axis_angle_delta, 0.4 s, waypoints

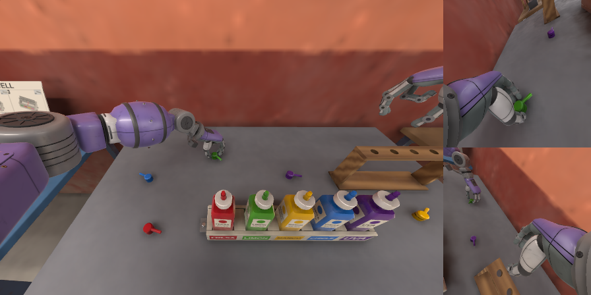R 489 -442 288, 0 0 -100, 87 49 0, 46, tips 15 16 124, 24 77 125, 6 77 125, -10 40 66. L 601 32 27, -1 1 -100, -51 86 1, 31, tips 15 -24 125, 23 -70 125, 6 -70 126, -10 -40 66. Base. Head 0 45. Camera 176 0 489, 71 0 -71, 0 -100 0

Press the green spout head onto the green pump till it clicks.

right position: 0.0 0.0 -0.1; rotation: 0.02 0.06 -1.00 0.3; gripper: 4.6; thumb: 0.0 0.0 0.0; index: 0.0 0.0 0.0; ring: 0.0 0.0 0.0
left position: 0.0 0.0 -0.8; rotation: 0.20 -0.83 -0.52 0.5; gripper: 1.7; thumb: 0.0 -0.7 0.0; index: 0.0 0.7 0.0; middle: 0.0 0.6 0.0; ring: 0.0 0.0 0.0
base: 0.0 0.0 0.0
